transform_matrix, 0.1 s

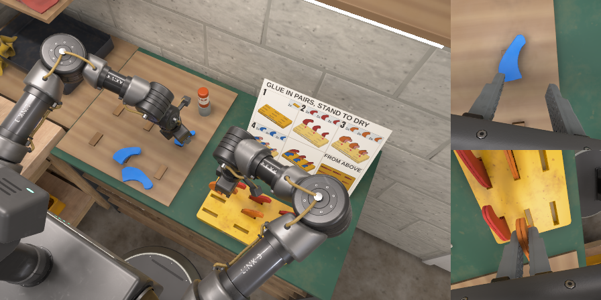R 461 -172 165, -6 3 -100, -100 0 6, 9. L 561 78 115, 25 -2 -97, -28 -96 -6, 52. Base. Camera 160 -327 1116, 38 22 -90, 51 -86 1
right matrix: -0.007 -0.998 -0.059 0.461 -0.999 0.005 0.033 -0.172 -0.033 0.059 -0.998 0.165; gripper: 0.009
left matrix: 0.927 -0.278 0.252 0.561 -0.283 -0.959 -0.015 0.078 0.246 -0.057 -0.968 0.115; gripper: 0.052
base: 0.000 0.000 0.000

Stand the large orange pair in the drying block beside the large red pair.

right matrix: 0.040 -0.999 -0.009 0.454 -0.999 -0.040 0.004 -0.182 -0.005 0.008 -1.000 0.147; gripper: 0.008
left matrix: 0.978 -0.141 0.150 0.569 -0.143 -0.990 0.002 0.091 0.149 -0.024 -0.989 0.102
